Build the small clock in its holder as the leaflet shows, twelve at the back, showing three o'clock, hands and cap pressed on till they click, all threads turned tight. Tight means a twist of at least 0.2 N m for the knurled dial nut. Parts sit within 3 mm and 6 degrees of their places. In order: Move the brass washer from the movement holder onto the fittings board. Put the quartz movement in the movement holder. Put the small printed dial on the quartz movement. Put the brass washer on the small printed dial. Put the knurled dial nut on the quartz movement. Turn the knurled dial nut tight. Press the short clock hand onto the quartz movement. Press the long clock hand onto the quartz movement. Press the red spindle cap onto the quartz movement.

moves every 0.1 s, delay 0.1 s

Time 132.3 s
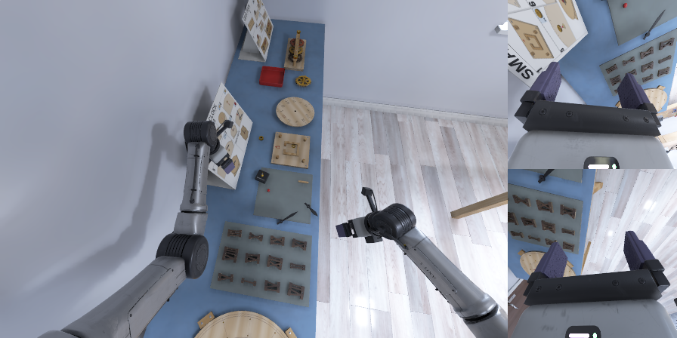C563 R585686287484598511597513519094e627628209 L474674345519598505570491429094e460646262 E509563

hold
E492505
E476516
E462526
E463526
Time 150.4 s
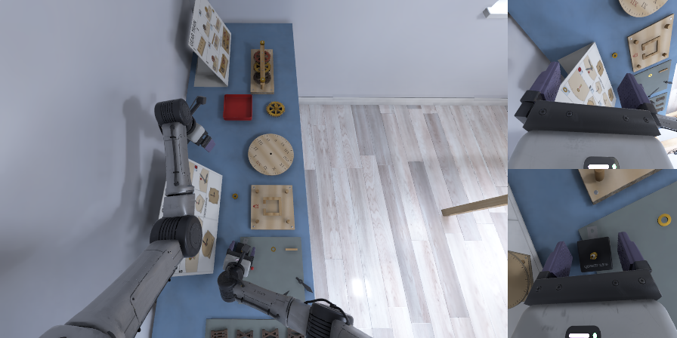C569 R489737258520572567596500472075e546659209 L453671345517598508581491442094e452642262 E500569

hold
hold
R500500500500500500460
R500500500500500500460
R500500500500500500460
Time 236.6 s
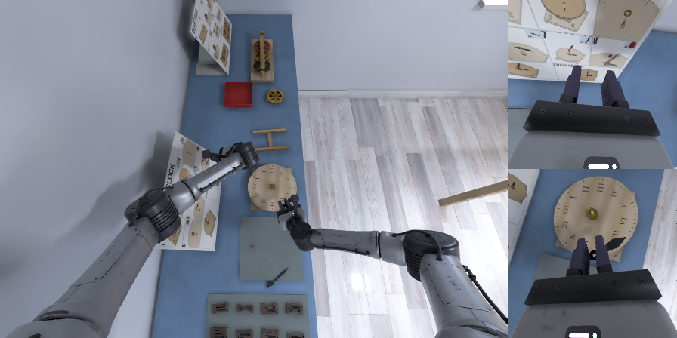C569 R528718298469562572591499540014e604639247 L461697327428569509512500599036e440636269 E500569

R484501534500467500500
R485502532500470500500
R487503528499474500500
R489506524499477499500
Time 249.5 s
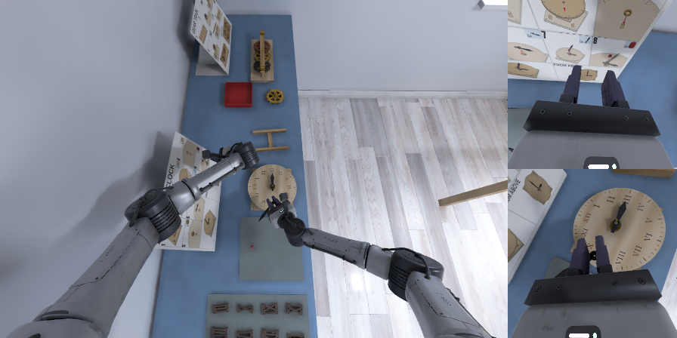C569 R518719300464556575590501543014e597648236 L461697327429569509512500599036e440636269 E500569

R505502529500533500500
R505503529500533500500
R505505528500533500500
R505506525500531499500
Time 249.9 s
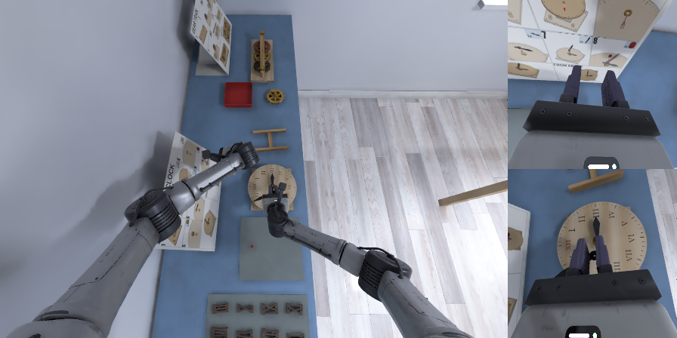C569 R521720313502556583600501497014e582654235 L461697327428569509512500599036e440636269 E500569

R504506521500526499500
R503506516500521500500
R501505510500513500500
R500504504500506500500
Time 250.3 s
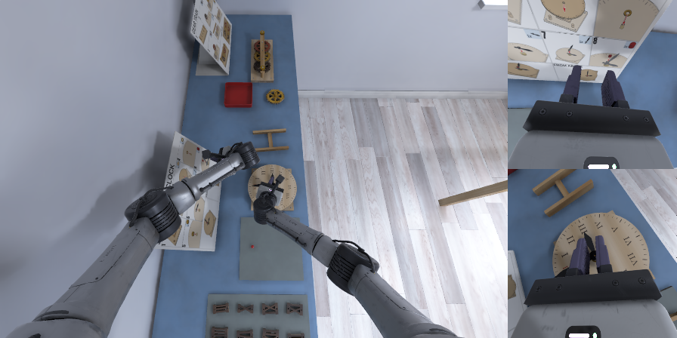C569 R523723321531556577593501463014e563655239 L461697327428569509512500599036e440636269 E500569

R500503501500502500500
R500501500
hold
hold
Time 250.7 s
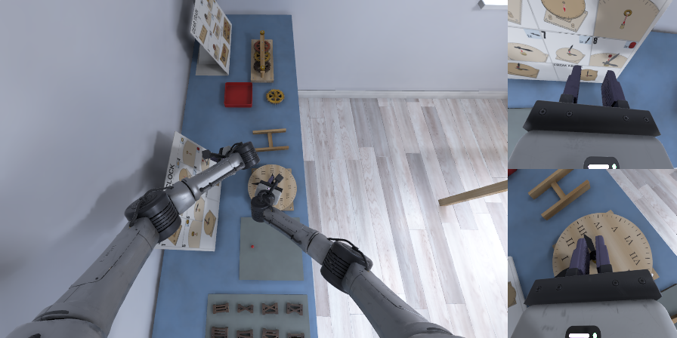C569 R522723321533556576592501460014e559655241 L461697327428569509512500599036e440636269 E500569

R501501499
R501502499500500499500
R501504500
R500505500
R500505500
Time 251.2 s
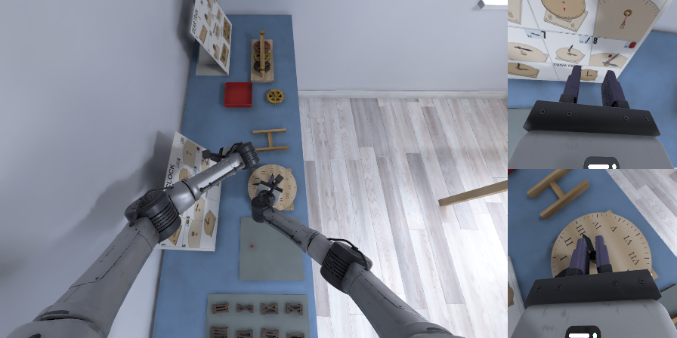C569 R523724321534555576592500460014e559655241 L461697327429569509512500599036e440636269 E500569

R500505500
hold
hold
hold
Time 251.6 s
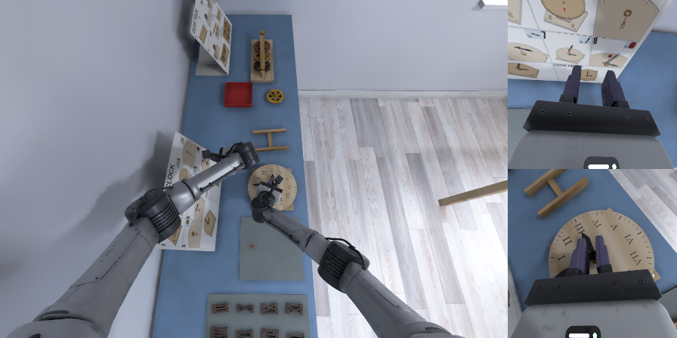C569 R523726321534555576592500460014e558654241 L461697327428569509512500599036e440636269 E500569

R500502500
R500504500
R500505500
R500504500
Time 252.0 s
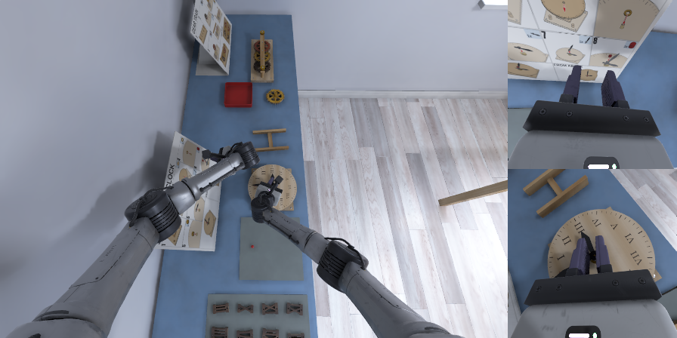C569 R523727321534555576592500460014e557654241 L461697327429569509512500599036e440636269 E500569

R500504500
R500505500
R500506500
R500508500
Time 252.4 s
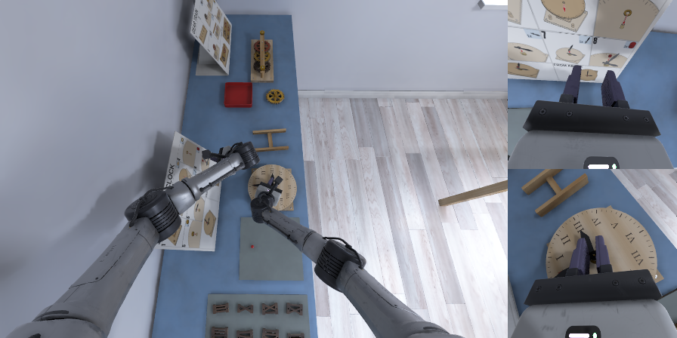C569 R523728321534555576592500460014e555654242 L461697327429569509512500599036e440636269 E500569

R500508499
R500508500499500501500
R500509500
hold
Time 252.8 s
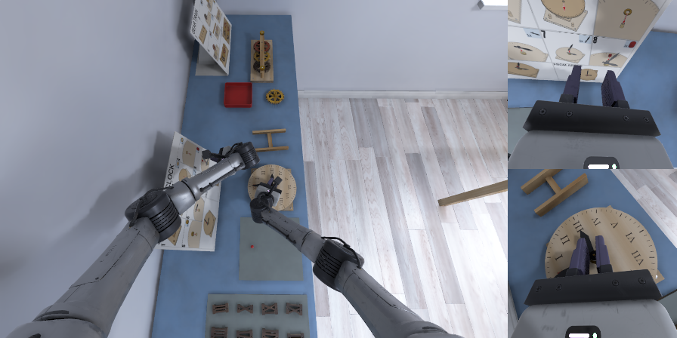C569 R523729321534555576591499460014e554654242 L461697327429569509512500599036e440636269 E500569

hold
R500505499
R500501499499500501513
hold
hold
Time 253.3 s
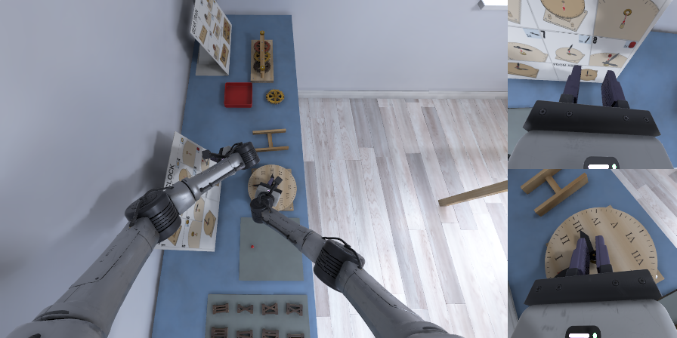C569 R523729321534555576592499460014e555654242 L461697327429569509512500599036e440636269 E500569

hold
hold
hold
R501501499
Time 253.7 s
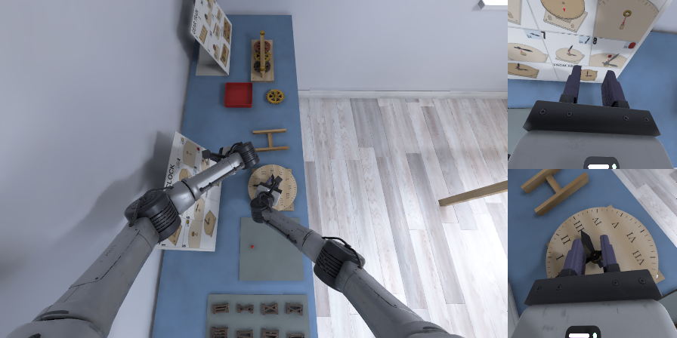C569 R523729321534555576592499460027e555654242 L461697327429569509512500599036e440636269 E500569

hold
hold
R500498498
R498495495500499501500
R495490487500496501500
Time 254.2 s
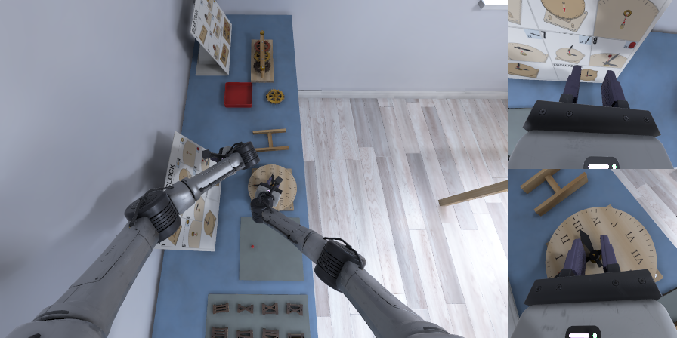C569 R523728321534556576592499460027e555654241 L461697327429569509512500599036e440636269 E500569

R491488476500492500500
R486489461500488500500
R481492450500484500500
R478498444500483500500
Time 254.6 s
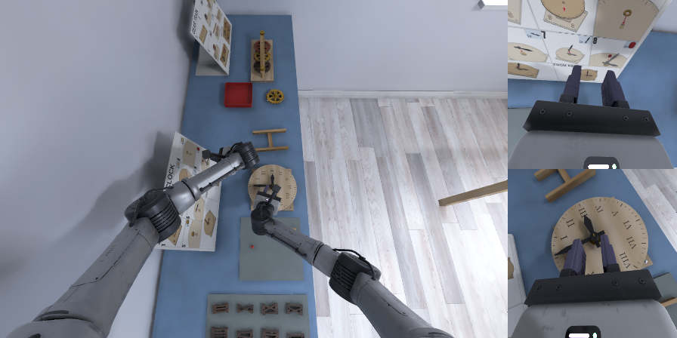C569 R518723309523556580596500472027e565657234 L461697327429569509512500599036e440636269 E500569

R478504442500482500500
R477509442500481500500
R478513442500481500500
R477514442501482500500
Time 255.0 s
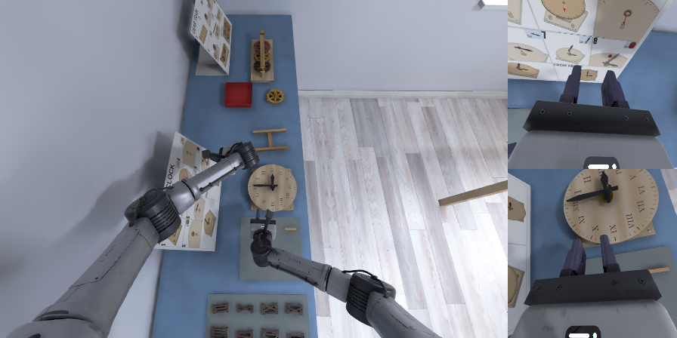C569 R509725285502556583600500498027e574659222 L461697327429569509512500599036e440636269 E500569

R478514444500483500500
R482514452500485500500
R486513463500488500500
R491510477500493500500
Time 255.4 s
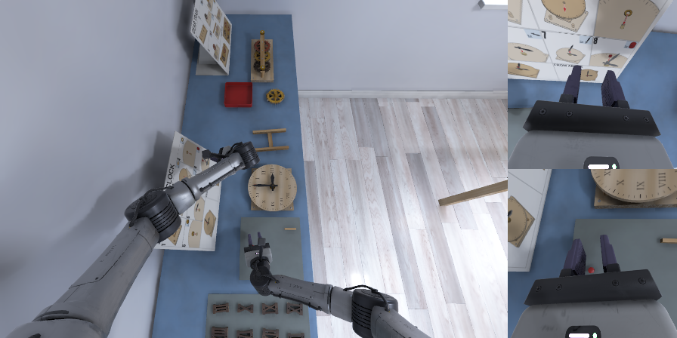C569 R501731263483556581598500521027e575660213 L461697327429569509512500599036e440636269 E500569

R495506488500497500500
R498503496
R500501499499499501500
hold
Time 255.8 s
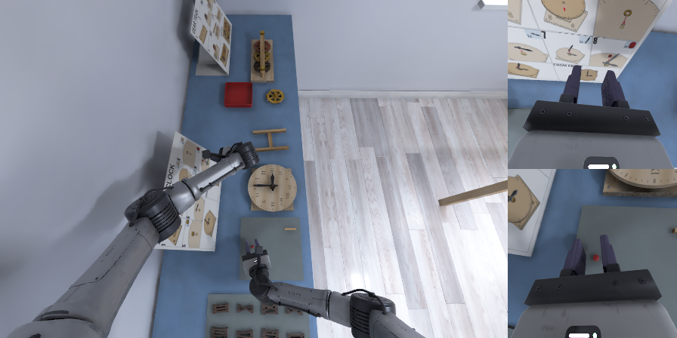C569 R498734258479556580597500526027e574660211 L461697327429569509512500599036e440636269 E500569

R501500501500500500500
hold
R499502500
R500505500
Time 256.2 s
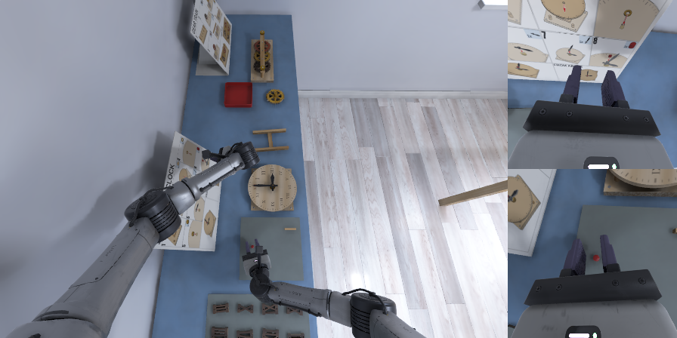C569 R498734258478556580597500526027e574660211 L461697327428569509512500599036e440636269 E500569

R500509499
R500511499500500499500
R501513499
R500513500
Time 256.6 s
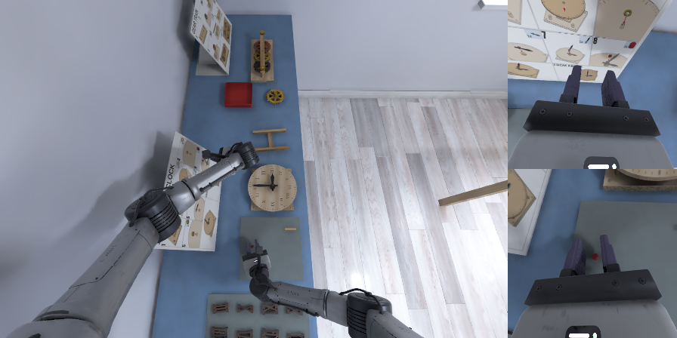C569 R499737258479556580597499526027e572661211 L461697327429569509512500599036e440636269 E500569

R500510500
R500507500
hold
hold
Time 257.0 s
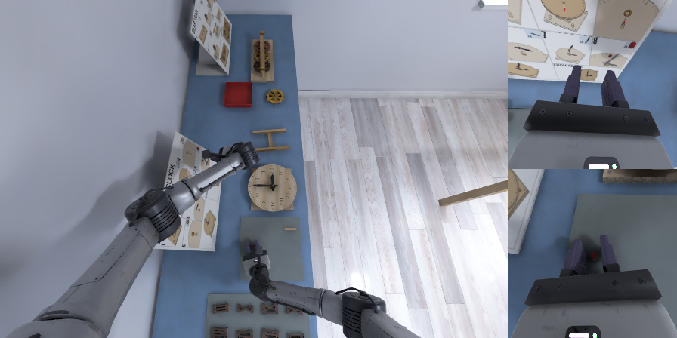C569 R499741258479556580597499526027e569661212 L461697327429569509512500599036e440636269 E500569

hold
R500500500500500500473
hold
hold
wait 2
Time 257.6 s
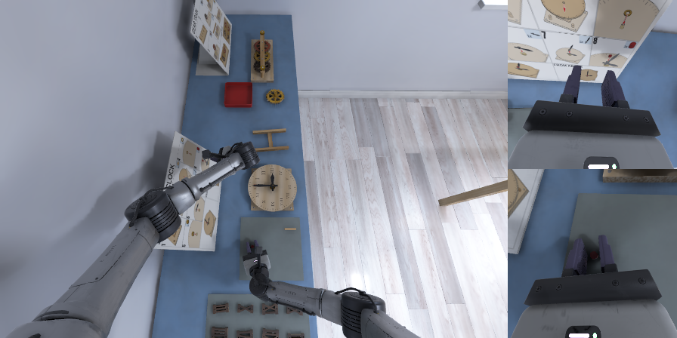C569 R499741258479556580597499526018e569661212 L461697327429569509512500599036e440636269 E500569

hold
hold
hold
R500497502
R502493505500501500500e505499505
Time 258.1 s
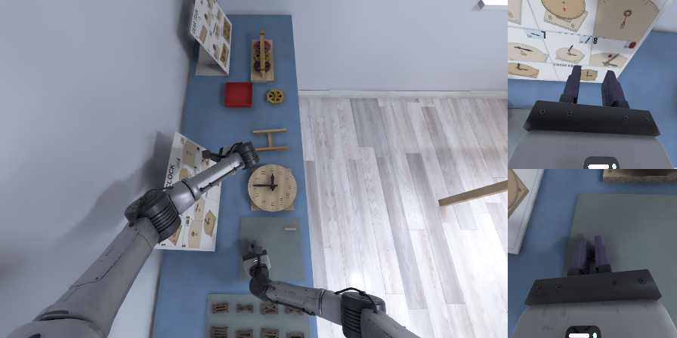C569 R499741258479556580597499526012e569661212 L461697327429569509512500599036e440636269 E500569

R506488514500504500500e509499508
R509484526500506500500
R515482540500509500500
R518481550501512500500
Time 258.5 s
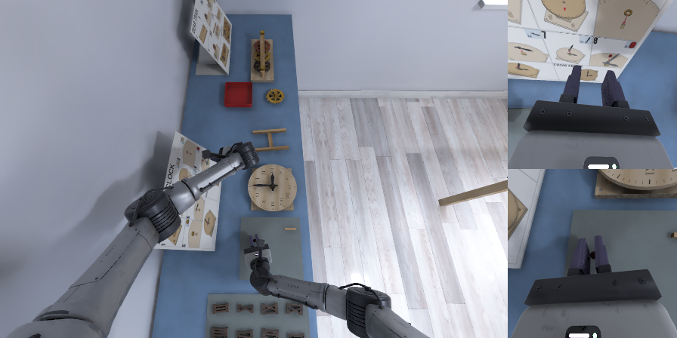C569 R501736266484556581598499520012e572660214 L461697327429569509512500599036e440636269 E500569

R520481556501513500500
R521482558500514500500
R522482558500514500500
R522483558500514500500
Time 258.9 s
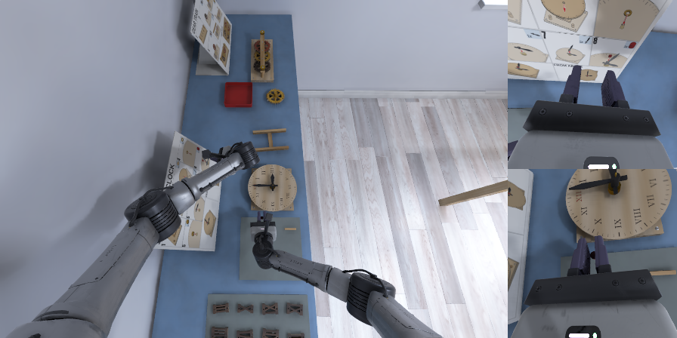C569 R510728289500556583600500501012e574659222 L461697327429569509512500599036e440636269 E500569

R521485557500513500500
R520487556500513500500
R518493548500512500500
R514499537500509500500
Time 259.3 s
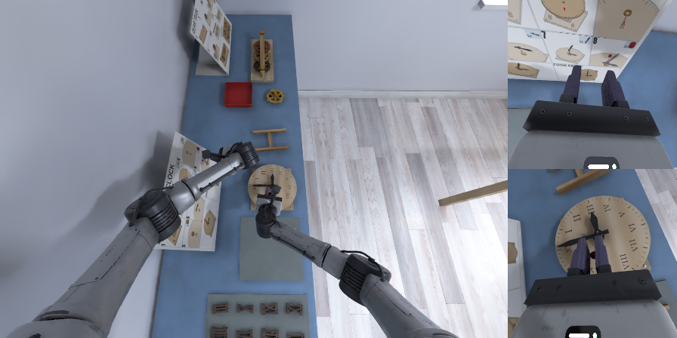C569 R520722315517556581598500480012e569656236 L461697328428569509512500599036e440636269 E500569

R509503522500506500500
R505504511
R501502504
hold
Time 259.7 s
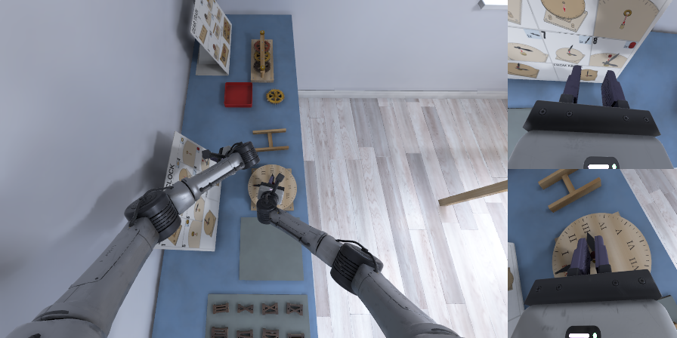C569 R522723322521556580597500474012e566655239 L461697327428569509512500599036e440636269 E500569

hold
R500501499
R501502499499500499500
R501504499
R500505499
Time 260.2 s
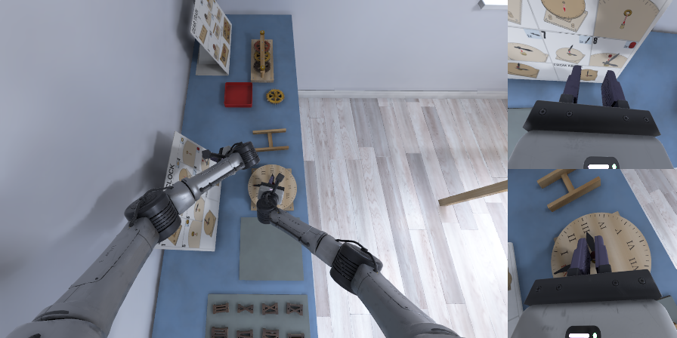C569 R522724321522556580597499474012e565655240 L461697327429569509512500599036e440636269 E500569

R499506500
R500505500
R500503500
hold
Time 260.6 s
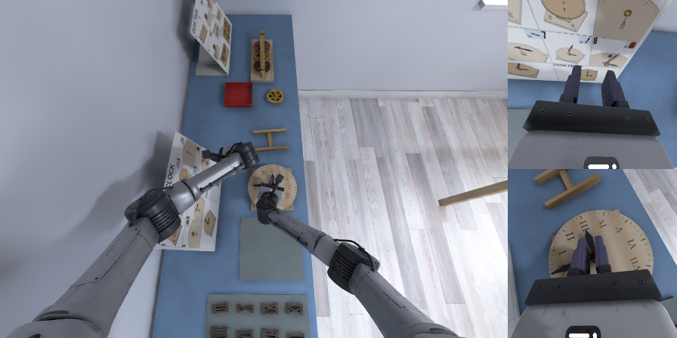C569 R522726321522556580597499474012e564655240 L461697327428569509512500599036e440636269 E500569

hold
hold
R500502500
R500503500
R500504500
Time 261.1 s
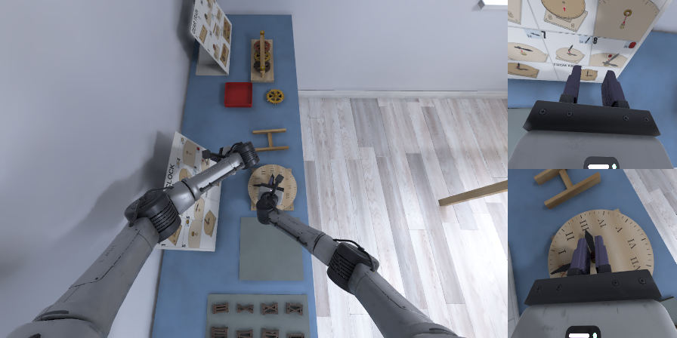C569 R522726321522556580597499474012e563655240 L461697327429569509512500599036e440636269 E500569

R500505500
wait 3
R500503500
R500502500500500501513
hold
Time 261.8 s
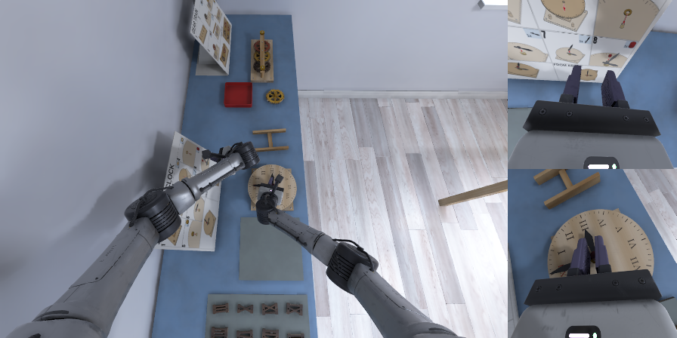C569 R522726321522556580597498474012e563655240 L461697327429569509512500599036e440636269 E500569

hold
hold
R500501500
hold
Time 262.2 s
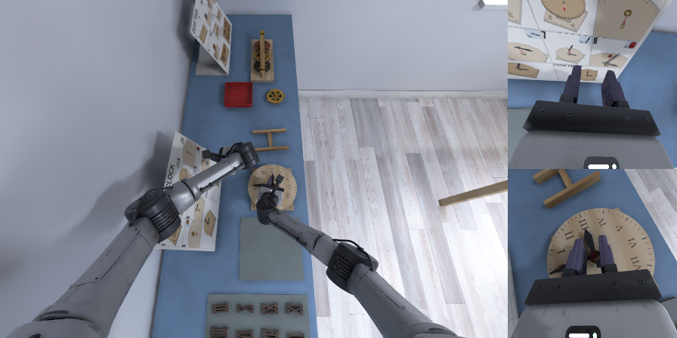C569 R522727321522556580597499474025e563655240 L461697327429569509512500599036e440636269 E500569

hold
hold
hold
R499495498
R499489495500500500535
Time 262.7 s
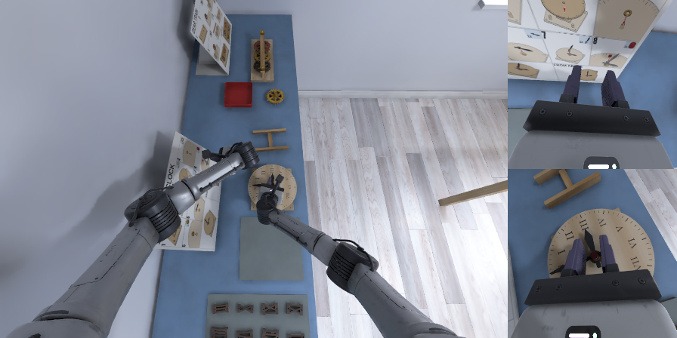C569 R522727321522556580597499474025e563655240 L461697327429569509512500599036e440636269 E500569

R498479492
R497470489e521500493
R496460486e524500492
R496456483e523500490
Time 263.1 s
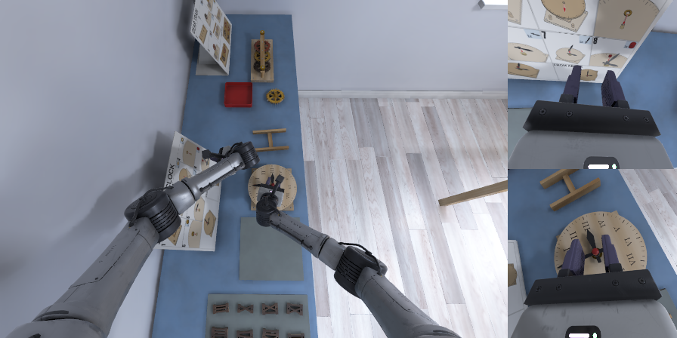C569 R521718318522556580597499474035e569655237 L461697327429569509512500599036e440636269 E500569

R496455482e519500490
R495458483e515500492
R496467485
R497478487
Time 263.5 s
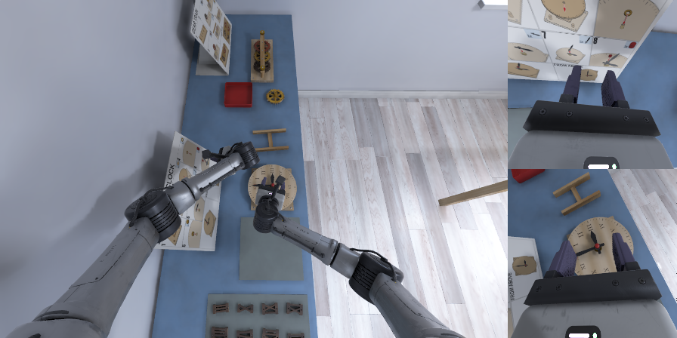C569 R519700311521557580597499475060e578655233 L461697327429569509512500599036e440636269 E500569

R498489491
R498496496
hold
hold
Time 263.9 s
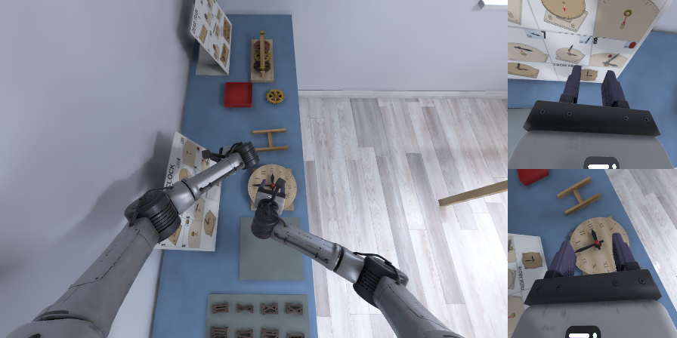C569 R518694307522556580597499474060e579656232 L461697327429569509512500599036e440636269 E500569

R500501500
hold
hold
hold
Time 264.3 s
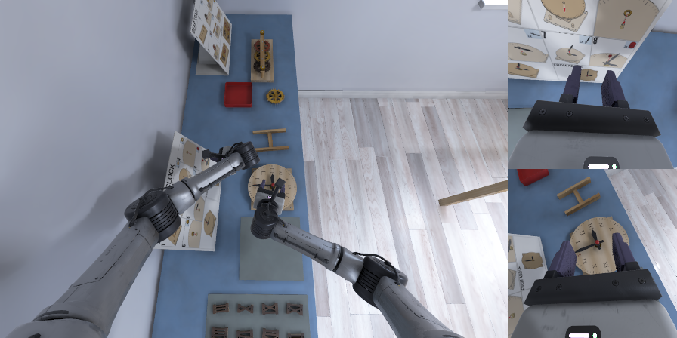C569 R518694307522556580597499474060e579656232 L461697327429569509512500599036e440636269 E500569

hold
hold
hold
hold
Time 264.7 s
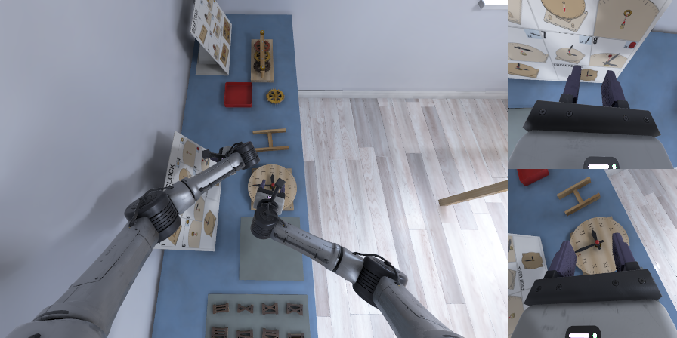C569 R518694307522556580597499474060e579656232 L461697327429569509512500599036e440636269 E500569

hold
hold
hold
hold
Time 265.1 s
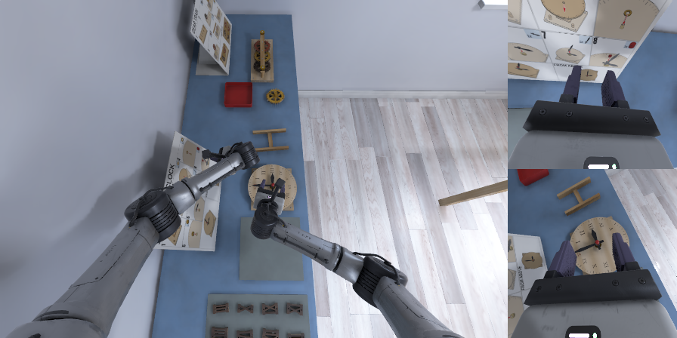C569 R518694307522556580597499474060e579656232 L461697327429569509512500599036e440636269 E500569

done
